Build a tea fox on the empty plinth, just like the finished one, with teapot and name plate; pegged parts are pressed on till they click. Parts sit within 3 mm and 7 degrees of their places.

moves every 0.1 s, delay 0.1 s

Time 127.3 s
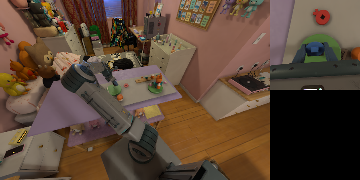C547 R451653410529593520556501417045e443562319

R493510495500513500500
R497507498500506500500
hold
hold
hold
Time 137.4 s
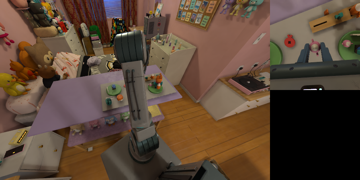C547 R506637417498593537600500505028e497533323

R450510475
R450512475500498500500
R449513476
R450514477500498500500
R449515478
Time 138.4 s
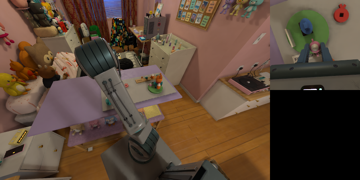C547 R451653392495593535599501510028e473536312

R484514495500499500500
R493508498
hold
hold
hold
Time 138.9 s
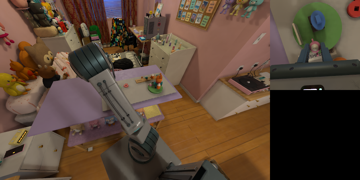C547 R445658390495594535599501511028e466539312

hold
R500502500
R500505500
R501506500
R500506500
R500505500
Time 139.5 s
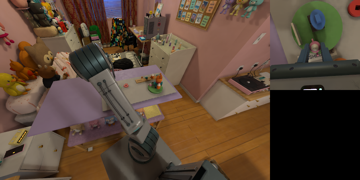C547 R445660390495594535599501511028e466540313

R500505500
R500504500
R500505500
R500505500
R500506500
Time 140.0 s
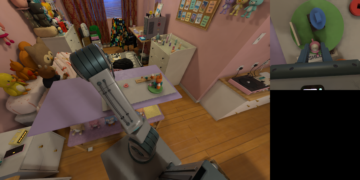C547 R445662391495593535599501511028e465541315

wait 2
R499504500
R500503500500500500511
R500502500
R500501500
R500498500
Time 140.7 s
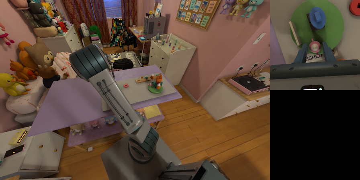C547 R445662390495593536599501511039e465541315

hold
hold
hold
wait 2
R500491495
R500481488500499500505
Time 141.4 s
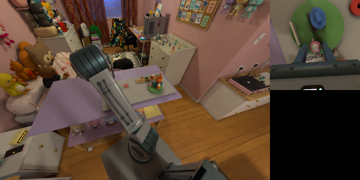C547 R445662390495593536599501511039e465541315

R499476475499498502500
R497478464499498504522
R495480456499497503500
R495483452499497501500
R495487455500497499500
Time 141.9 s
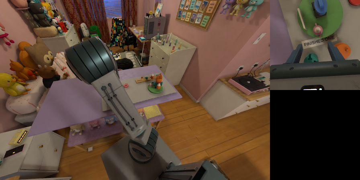C547 R444651376490593534599505515066e473532301

R497492462500498497500e504493465
R497498474501499496500
R497503484
R499503494501500498500
R501501499
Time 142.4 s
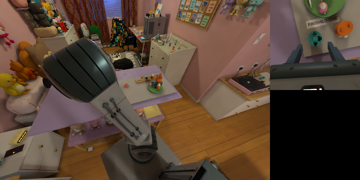C547 R443648359493593535598501518066e476528286

hold
hold
R499513505
R498525509
R498532512
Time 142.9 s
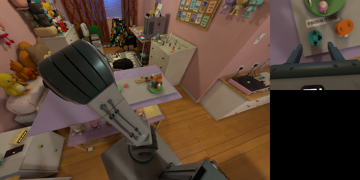C547 R442650359493593536598500518066e473529287

R498531512
R499525510
R499518507
R500509503
hold
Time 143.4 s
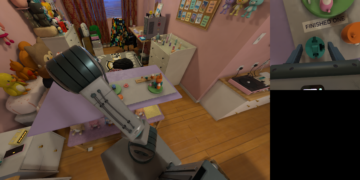C547 R441664364494593535598500518066e464536298

hold
R500500500499500500466
hold
hold
hold
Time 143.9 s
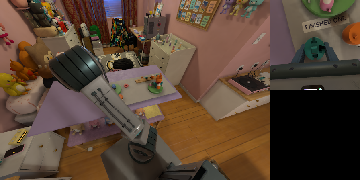C547 R441665365494593535598500518047e464536300

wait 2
R501488502
R501476507500499500500
R502468519500497500500
R504466532500496500500
R505469544500495500500
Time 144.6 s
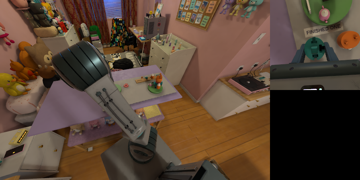C547 R442657368493593535598500520047e469533298

R506474549500494500500
R506481553500493500500
R506487554500493500500
R506494550501494501500
R506501543501495501500
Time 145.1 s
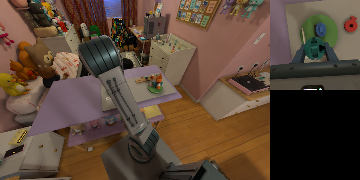C547 R445644394490594533595500530047e476534311

R504508529500496500500
R502511516
R500508506501499500500
R500502501
hold
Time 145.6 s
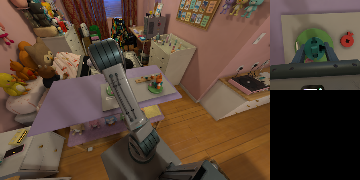C547 R446648407487593533593500536047e476539322

hold
R500501500
R500502500
R500504500
R500506500
R501506500
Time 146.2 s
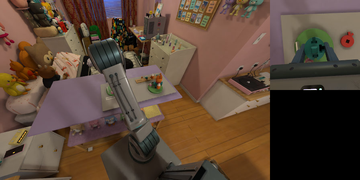C547 R446648407487593533593500536047e476539323

R501506500
R500505500
R499505500
R500505500
R500506500
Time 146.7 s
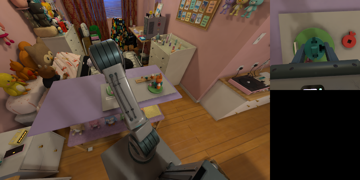C547 R446652407487593533593500536047e476540324

R500507500
R500509500
R500512500
R500513501
R499512501
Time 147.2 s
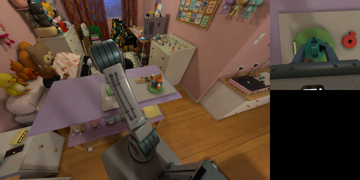C547 R446652408487593534593500536047e475541325

hold
hold
R500507501
R500504500499500500511
R500502500
R500499501
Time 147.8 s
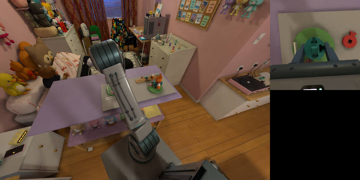C547 R446653407487593533593500536058e475541325

R500497500
hold
hold
hold
R502489496
R504477492
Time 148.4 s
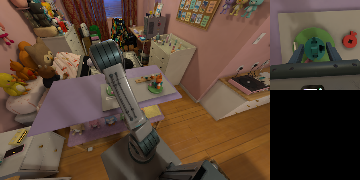C547 R446652407487593533593500536058e476541325

R507463488499502500500
R512457488499505501500
R522455494499510502500
R532458502498516504497
R539466511498522506500
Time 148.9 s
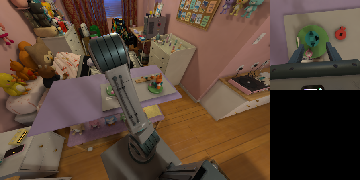C547 R452634403488593534596502529058e483532313

R544476518499526507493
R546486523500528508500
R547493526501529508491
R547500527501528508500
R547504528501528508496e497509520
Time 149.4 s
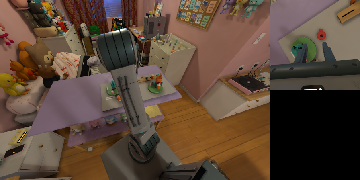C547 R472623411491593536598514489039e489530312

R547508529500528507500
R545512529498527505500
R545516528497527502500
R545519527496527500500
R544522525495526497500
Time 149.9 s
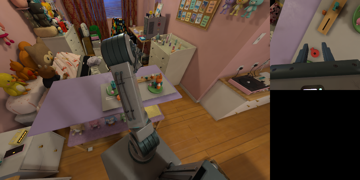C547 R499627428501593537575524438035e486538326

R544525524493525494500
R542529523492523492500
R540533521493521491500
R535534516494517491500
R529533512495512492500
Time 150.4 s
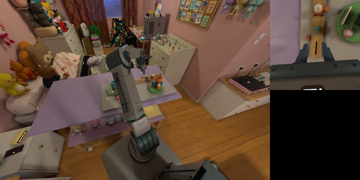C547 R519640439521595522545510411035e481559349

R520528508497507495500
R512521505499503497500
R505510502
R501503500
hold
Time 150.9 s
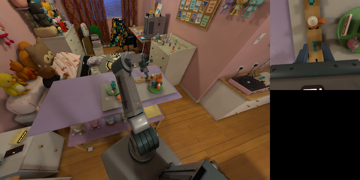C547 R531654444534593511531500405035e482573359

hold
R503510501
R506520503
R508521503
R506515502
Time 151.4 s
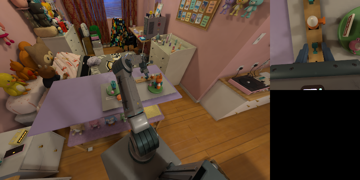C547 R531657445534593512531500405035e483575361

R503507500
hold
R500500500
R500500500500500500465
hold
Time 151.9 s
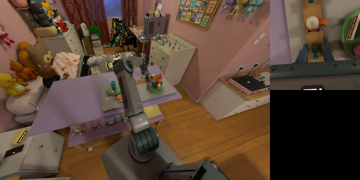C547 R533662445534593512531500405035e484577362

hold
hold
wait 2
R499488500
R497476500500499500500
R487466500500494500500
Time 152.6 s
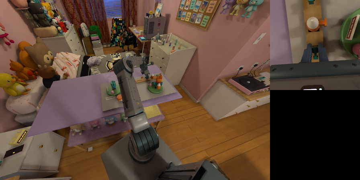C547 R533659445534593512531500405016e484577361

R474464501500487500500
R460468503500482500500
R452474504500478500500
R448481504500476500500e484483481
R446484503500475500500
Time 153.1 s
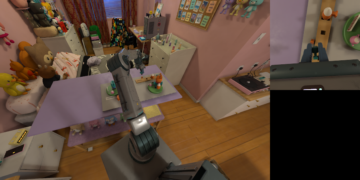C547 R515643446529593521558501418016e479565353

R445487499500475500500
R445490496500474500500
R446492492500473501500
R446493488499473501500
R448494483500473500500
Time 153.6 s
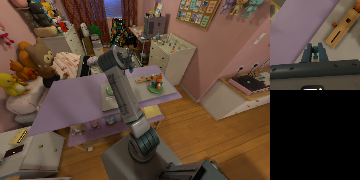C547 R487638444516593532589501454016e474556343

R449496478500473500500
R450498474500474500500
R452500471500474500500
R454502468500474500500
R456503466499475501500
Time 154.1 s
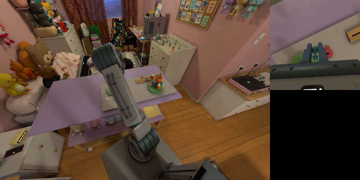C547 R460636431500593537600500501016e473547332

R461506469499477500500
R467509474500480500500
R477511482500486500500
R486510490499492501500
R494507496
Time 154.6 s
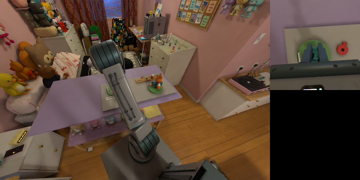C547 R444640418487593534594500534016e475541326

R498503499500499500500
hold
hold
hold
R501502500
R500504500
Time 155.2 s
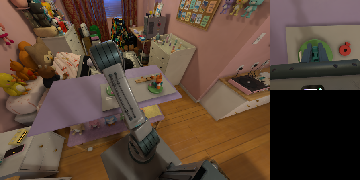C547 R442642417487593533593500536016e475542326

R500506500
R500506500
R500506500
R500506500
R500506500
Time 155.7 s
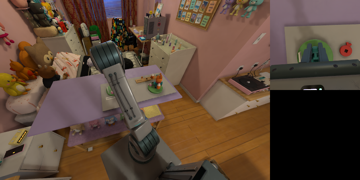C547 R442644417487593534593500536016e475543327

R500506500
R500506500
R500506500
R500505500
R500503500
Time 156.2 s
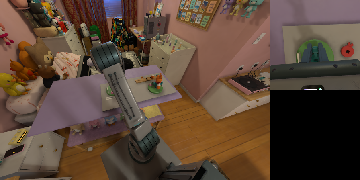C547 R442648417487593533593500536016e474544328

R500502500
hold
hold
R500501500500500500510
hold
hold
